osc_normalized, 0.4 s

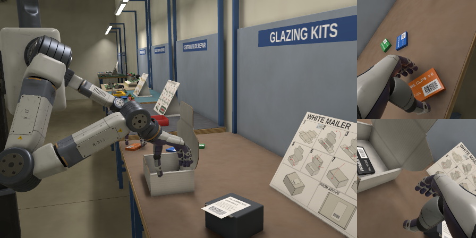R 364 -401 143, 13 2 -99, 97 18 14, 73, tips 15 3 124, 21 91 125, 4 91 125, -13 91 122, -28 93 108. L 546 352 28, -1 -1 -100, -60 80 0, 81, tips 15 1 124, 21 -94 125, 4 -95 126, -13 -95 122, -27 -92 108. Base. Camera -102 -1285 480, 48 86 -18, 87 -49 -3

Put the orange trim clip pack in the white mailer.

[0.000, 0.000, 0.000, 0.000, 0.000, 0.000, -0.52, 0.000, 0.000, 0.000, 0.000, 0.000, 0.000, 0.000, 0.000, 0.000, 0.000, 0.000, 0.000, 0.000, 0.000, 0.000, 0.000, 0.001, -0.062, 0.000, 0.000, 0.000, -0.64, 0.000, -0.022, 0.000, 0.000, 0.023, 0.000, 0.000, 0.016, 0.000, 0.000, 0.016, 0.000, 0.003, 0.029, 0.009, 0.000, 0.000, 0.000]
